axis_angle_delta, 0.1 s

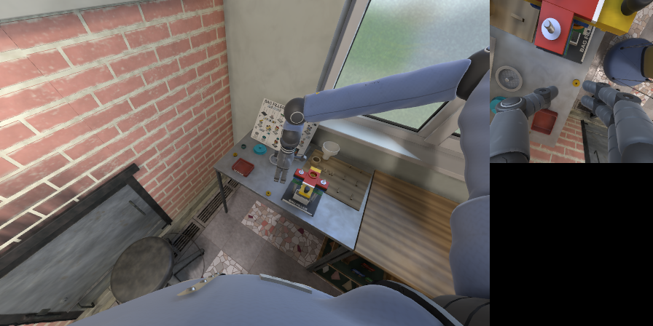R 642 -165 982, 2 -1 -100, -96 27 -3, 42, tips 0 -35 177, 15 29 178, -15 29 178. Base. Head 2 50. Camera 134 -3 1670, 64 3 -77, 4 -100 0

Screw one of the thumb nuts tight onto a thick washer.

position: 0.0 1.2 -1.6; rotation: 0.01 0.02 1.00 4.6; gripper: 3.7; thumb: 0.0 0.4 0.0; index: 0.0 -0.1 0.0; middle: 0.0 -0.1 0.0
base: 0.0 0.0 0.0
